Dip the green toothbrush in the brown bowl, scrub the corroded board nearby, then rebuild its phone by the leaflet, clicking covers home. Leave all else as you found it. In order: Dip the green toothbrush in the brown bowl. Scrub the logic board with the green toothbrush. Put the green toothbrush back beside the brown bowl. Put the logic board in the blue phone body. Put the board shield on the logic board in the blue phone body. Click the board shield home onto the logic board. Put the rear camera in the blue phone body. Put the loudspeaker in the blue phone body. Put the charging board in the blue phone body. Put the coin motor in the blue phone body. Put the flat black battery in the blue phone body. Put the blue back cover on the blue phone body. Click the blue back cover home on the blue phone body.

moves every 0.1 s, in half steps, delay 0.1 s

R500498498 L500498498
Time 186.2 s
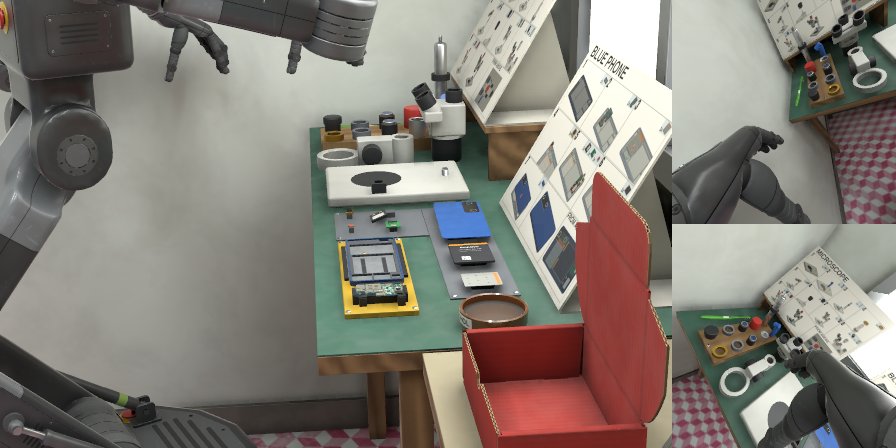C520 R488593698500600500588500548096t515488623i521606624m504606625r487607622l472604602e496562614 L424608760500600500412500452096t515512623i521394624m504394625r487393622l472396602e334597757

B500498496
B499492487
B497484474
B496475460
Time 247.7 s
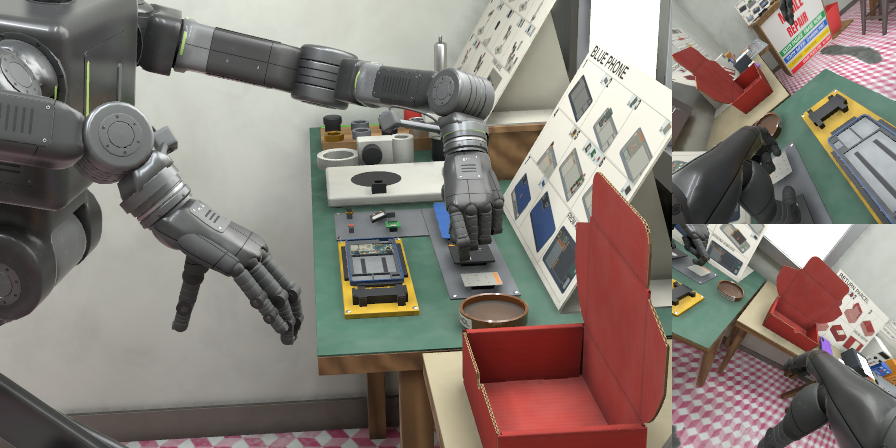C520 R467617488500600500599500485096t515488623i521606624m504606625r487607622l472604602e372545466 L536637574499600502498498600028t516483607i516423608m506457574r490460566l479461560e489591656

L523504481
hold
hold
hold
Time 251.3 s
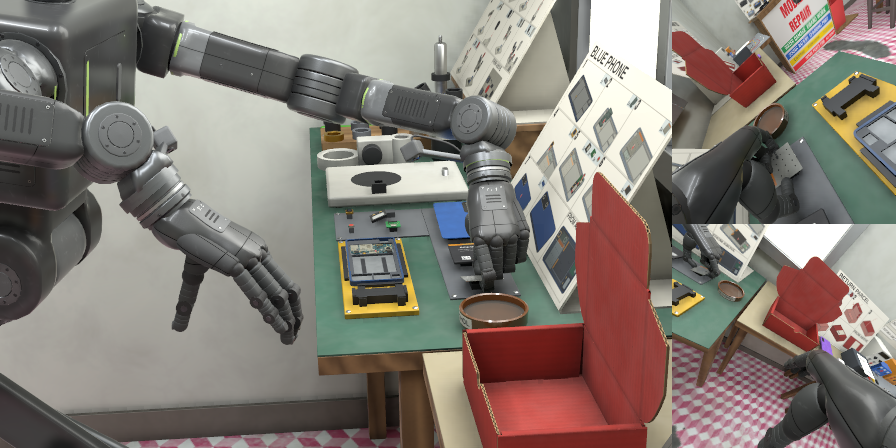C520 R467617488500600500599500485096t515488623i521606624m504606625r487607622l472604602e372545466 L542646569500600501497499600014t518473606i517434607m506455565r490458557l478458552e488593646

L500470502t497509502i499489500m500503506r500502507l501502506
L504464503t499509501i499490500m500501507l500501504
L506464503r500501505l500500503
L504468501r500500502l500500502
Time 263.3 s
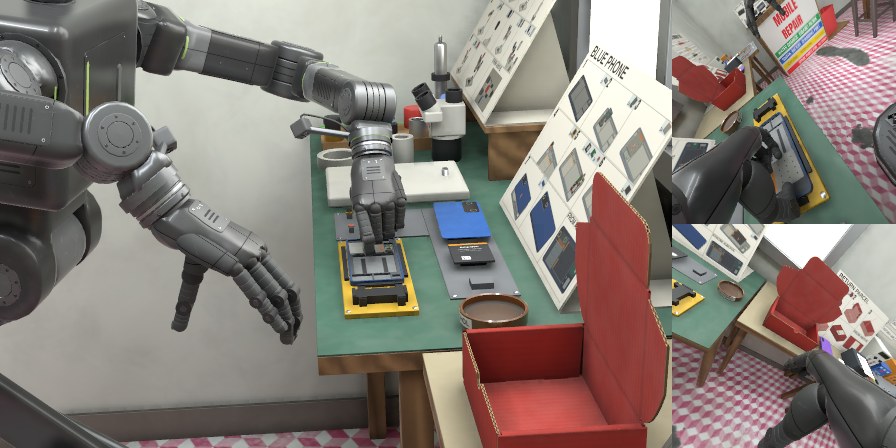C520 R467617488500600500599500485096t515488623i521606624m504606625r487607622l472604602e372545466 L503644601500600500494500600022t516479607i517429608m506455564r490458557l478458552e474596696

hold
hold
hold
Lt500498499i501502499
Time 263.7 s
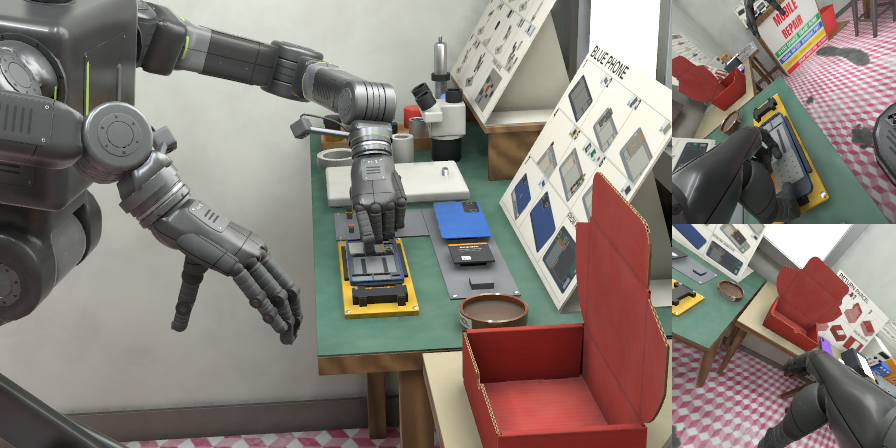C520 R467617488500600500599500485096t515488623i521606624m504606625r487607622l472604602e372545466 L503644601500600500494500600022t516479607i517429608m506455564r490458557l478458552e474596696

Lt500499500i500501500
Lt500501500i500499500
Lt500502500i500498500
Lt499503500i499497500
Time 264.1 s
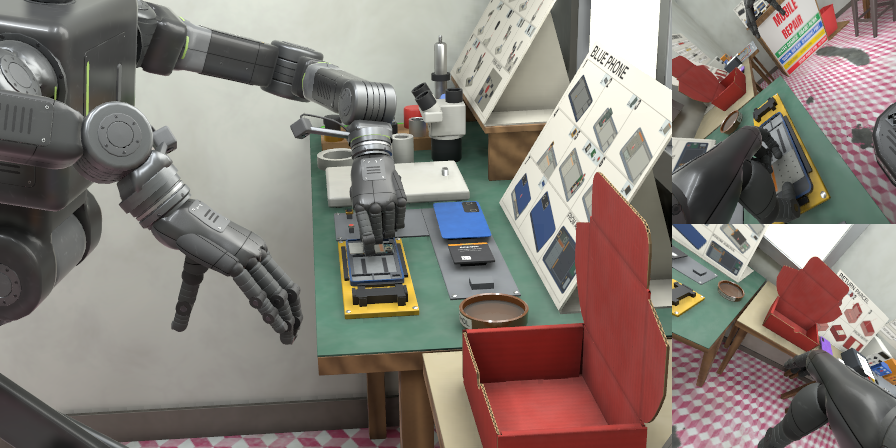C520 R467617488500600500599500485096t515488623i521606624m504606625r487607622l472604602e372545466 L503644601500600500494500600022t517479607i517429608m506455564r490458557l478458552e474596696

Lt498504500i499497500
Lt499505501i499495500m500501503r500501502l500501502
Lt499503501m500500506l500501504
L500500502t501502500m500500506r500502506
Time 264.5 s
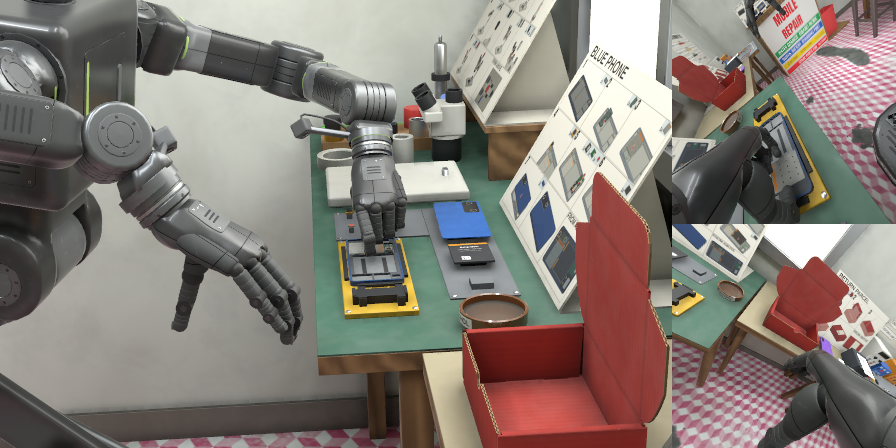C520 R467617488500600500599500485096t515488623i521606624m504606625r487607622l472604602e372545466 L503644600500600500494500600028t515483607i516425608m506456565r490458557l478459552e474596696

Lt500501500m500500506l501501504
L500498502m500501504l501501503
L498494502t500501500m500501503r500500502l501501503
L498488502t501501500r500500502
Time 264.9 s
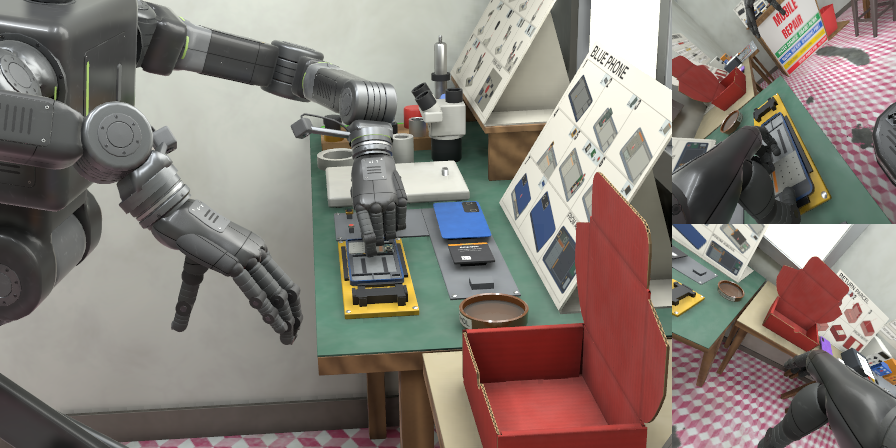C520 R467617488500600500599500485096t515488623i521606624m504606625r487607622l472604602e372545466 L503644600500600500494500600030t515484607i516422608m506456572r490460563l479460557e474596696

L500482502m500500501r500500502
L500482502t500499500r500500502
hold
hold
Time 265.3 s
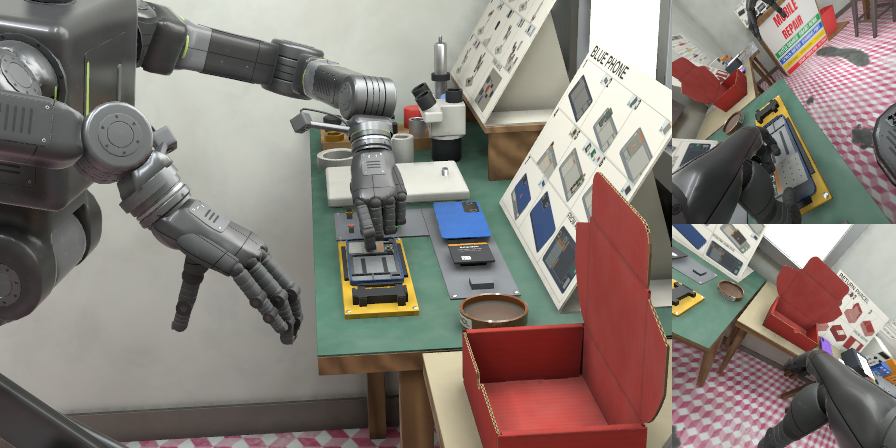C520 R467617488500600500599500485096t515488623i521606624m504606625r487607622l472604602e372545466 L503642601500600500494500600030t516485607i516422608m506457574r490460565l479461559e475595696

hold
L500500500t500499499i500502500
L500502500t501494499i501508500
L500504502t502488499i502512500
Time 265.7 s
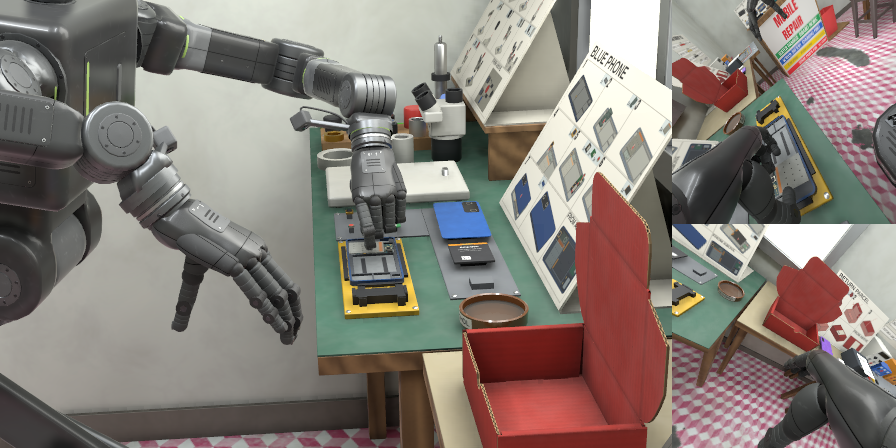C520 R467617488500600500599500485096t515488623i521606624m504606625r487607622l472604602e372545466 L503641600500600500494500600028t516483607i516423608m506457574r490460566l479461559e475595696

L498504502t502488500i502512500
L498504502t501492500i500505500
L498504502i500505500
L500504502t500498500
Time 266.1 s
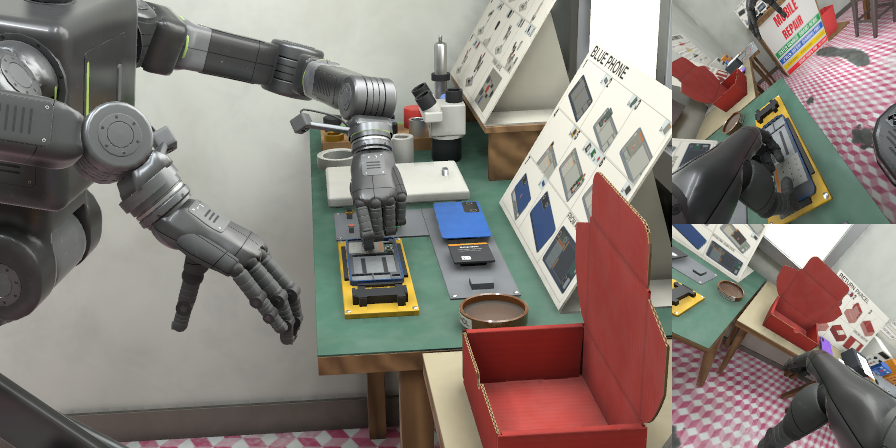C520 R467617488500600500599500485096t515488623i521606624m504606625r487607622l472604602e372545466 L503642600500600500494500600011t517471606i518435608m506457574r490460566l479461559e474595696

L500506502t500504500i501504499
L500510502t500494497i502512495m500500498r500499498l500500498
L498514502t500498500i500501500m500500501r499500500l500500501
L498514502t501494498i501504499m500500499r500500499l500500499
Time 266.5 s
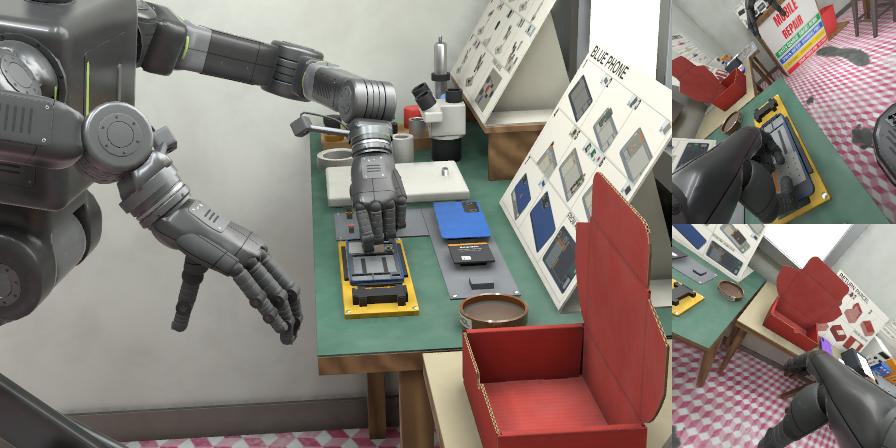C520 R467617488500600500599500485096t515488623i521606624m504606625r487607622l472604602e372545466 L503644600500600500494500600007t517471606i518441607m506457574r490460566l479461559e474596696

L498514502t500500502i499494503m500500501r500500501l500500501
L498518502i499493503
L498520502i498492504
Lt500502503i498492505
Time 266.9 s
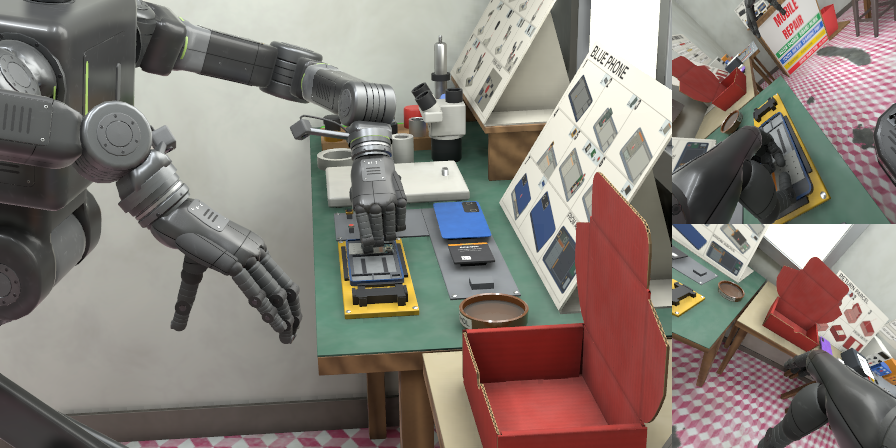C520 R467617488500600500599500485096t515488623i521606624m504606625r487607622l472604602e372545466 L503644600500600499494501600001t518466604i519443605m506457574r490460566l479461559e474597696

L498520500i498491505
Lt500503504
Lt500504504i497490506
Li497489506
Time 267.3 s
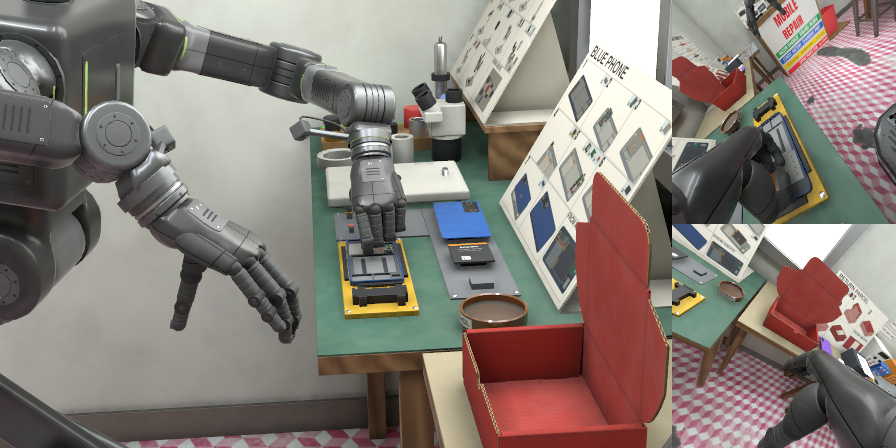C520 R467617488500600500599500485096t515488623i521606624m504606625r487607622l472604602e372545466 L503645601500600499494501600001t517466604i519442605m506457574r490460566l479461559e474597696

Lt500504505i497489507
Lt500505505i497488507
Lt501505505i497488507
Li497487506
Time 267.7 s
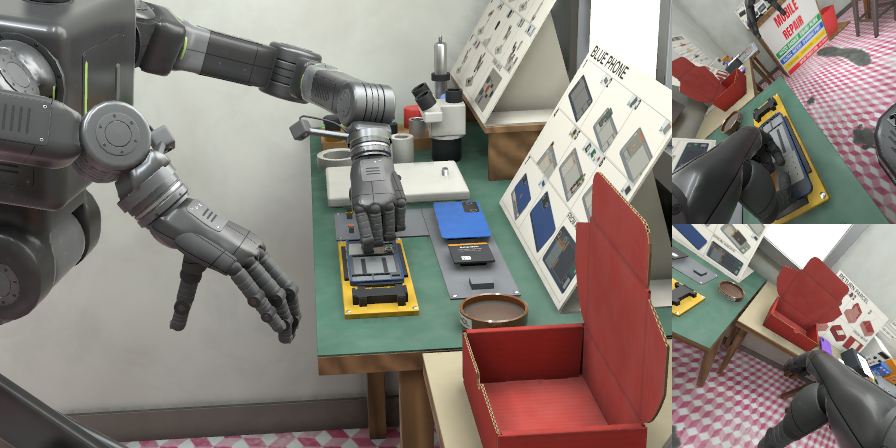C520 R466617488500600500599500485096t515488623i521606624m504606625r487607622l472604602e372545466 L503644600501600499494501600002t517466605i518441606m506457574r490460566l479461559e474597696

L500512502t501509505i497484506
L500494502t501510505i497483505
L498472512502494500500t501510504i497485504
L495452532502484500500t501508502i498489503
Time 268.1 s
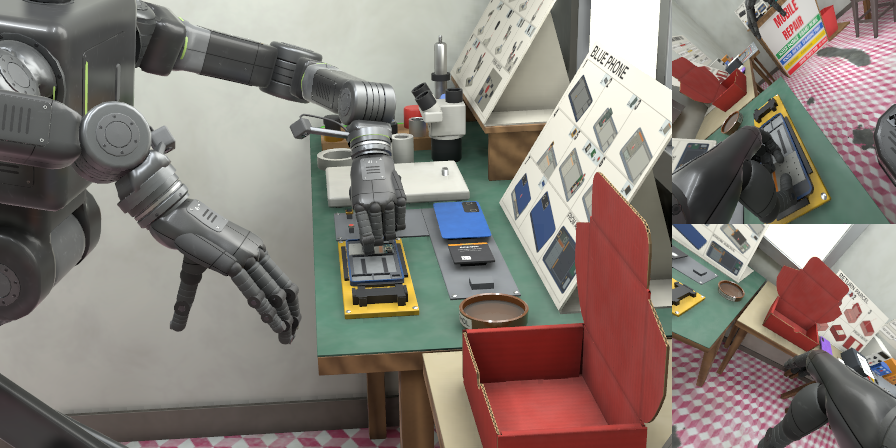C520 R467617488500600500599500485096t515488623i521606624m504606625r487607622l472604602e372545466 L503643600500600499494501600014t518472609i516429610m506457574r490460566l479461559e474596697

L495446544500474500500t500499498i501504499e479464545
L493462545500466500500t499495497i502511497
L494484538500462500500t499494497i502511496
L495496534500460500500
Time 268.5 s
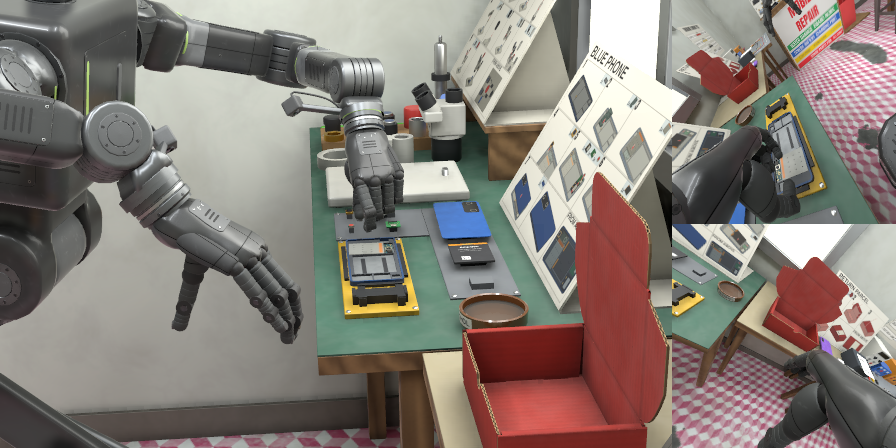C520 R467617488500600500599500485096t515488623i521606624m504606625r487607622l472604602e372545466 L502635608500600500476500597014t518473608i517431610m506457574r490460566l479461559e469591705

L495496532500458500500t500498498
L494498536500460500500i500501500
L494500538500458500500t500501500
L496500540500458500500t500501501
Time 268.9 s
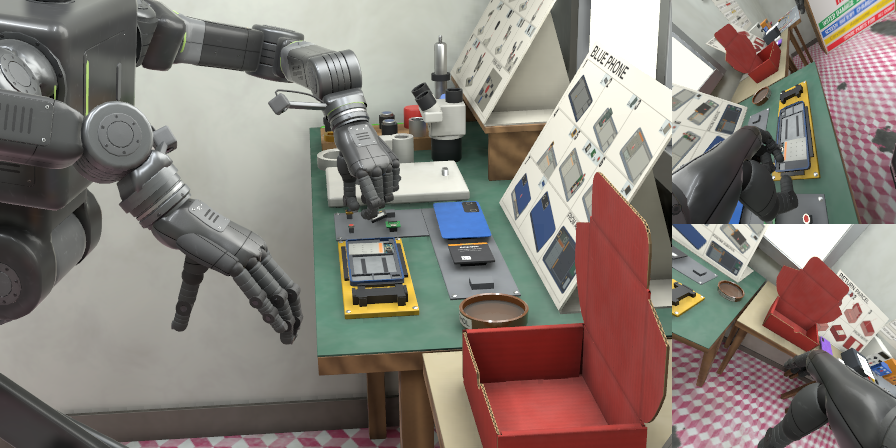C520 R467617488500600500599500485096t515488623i521606624m504606625r487607622l472604602e372545466 L501635613500600500454500589009t517470606i518435608m506457574r490460566l479461559e466590709

L496500540500458500500
L496502540500460500500
L494502539500460500500
L494502539500460500500
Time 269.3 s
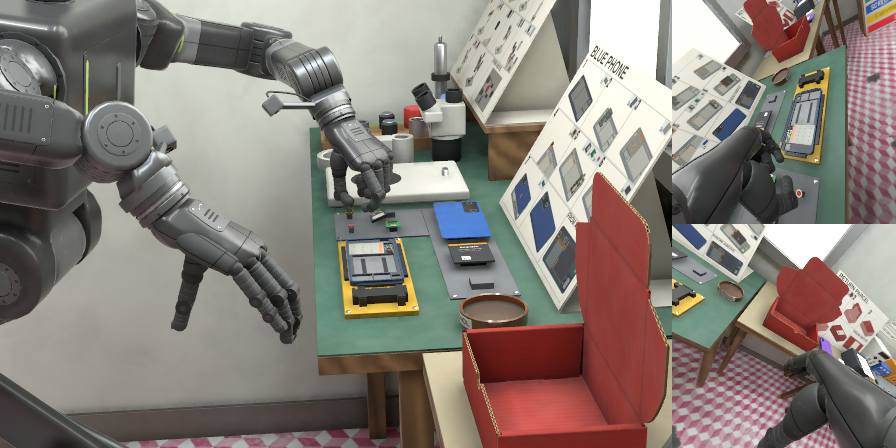C520 R467617488500600500599500485096t515488623i521606624m504606625r487607622l472604602e372545466 L501635621500600500431500572010t517471607i518435608m506457574r490460566l479461559e460590714

L494500539500458500500
L494502539500458502500
L496502540500458502500
L496502540502460500500e490494511
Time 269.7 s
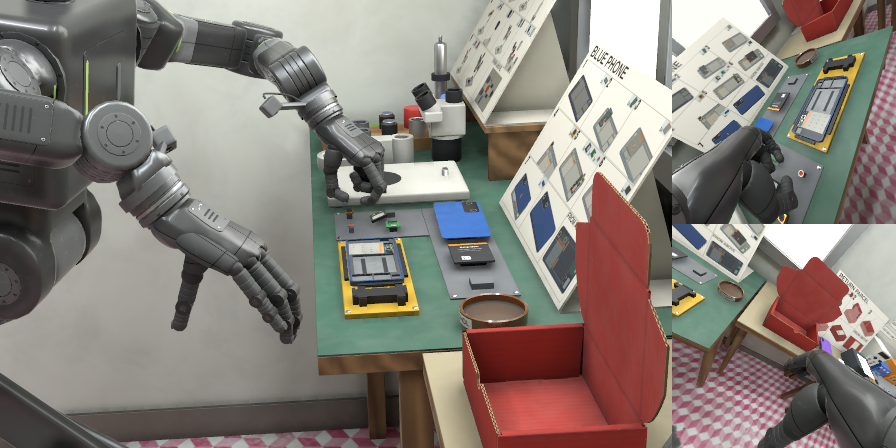C520 R467617488500600500599500485096t515488623i521606624m504606625r487607622l472604602e372545466 L499635628500600499414501551010t517471607i518435608m506457574r490460566l479461559e456590717

L496500538502460500500
L494500538502460500500
L494502538500458500500
L494502539500460500500
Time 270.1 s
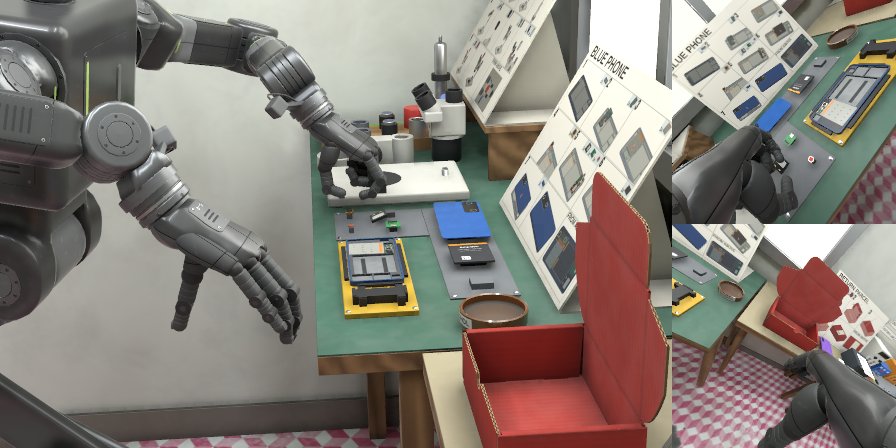C520 R467617488500600500599500485096t515488623i521606624m504606625r487607622l472604602e372545466 L498636635500600500403500525010t517471607i518435608m506457574r490460566l479461559e454589719

L496502536500464500500
L497500530500470500500
L499502520502478500500
L498504510
